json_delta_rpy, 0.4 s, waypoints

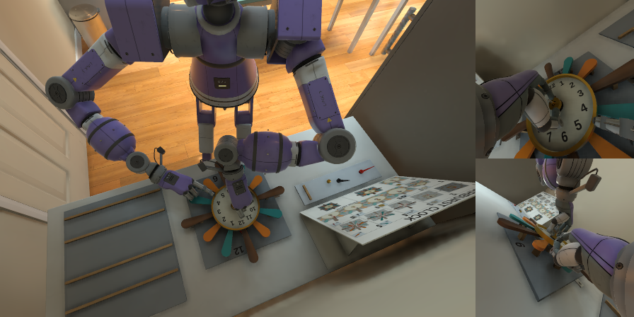R 355 -85 18, 22 48 -85, 36 77 52, 0, tips 33 78 95, 28 110 121, 5 40 64, -10 37 58. L 401 50 40, 0 0 -100, -91 -41 0, 11, tips 17 -28 106, 18 -64 108, 6 -44 69, -10 -40 61. Base. Camera 625 33 785, -48 3 -88, 0 100 3

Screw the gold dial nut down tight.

{"right": {"position": {"x": 1.5, "y": 3.0, "z": -5.1}, "rotation": {"roll": -1.5, "pitch": 0.5, "yaw": -0.2}, "thumb": {"thumb_x": -0.4, "thumb_y": -0.2, "thumb_z": -0.1}, "index": {"index_x": 0.3, "index_y": 4.0, "index_z": -1.6}, "middle": {"middle_x": 0.0, "middle_y": 0.0, "middle_z": -0.1}, "ring": {"ring_x": 0.0, "ring_y": 0.0, "ring_z": -0.1}}, "left": {"position": {"x": 2.4, "y": 0.6, "z": -2.1}, "rotation": {"roll": -0.4, "pitch": 0.5, "yaw": -50.6}, "grip": 0.00, "thumb": {"thumb_x": 1.2, "thumb_y": -10.7, "thumb_z": -3.8}, "index": {"index_x": 2.0, "index_y": 11.8, "index_z": -5.0}, "middle": {"middle_x": 0.0, "middle_y": 0.0, "middle_z": -4.8}, "ring": {"ring_x": 0.0, "ring_y": -1.0, "ring_z": -3.0}}, "base": {"forward": 0.1, "left": 0.0, "turn_left": 0.0}}
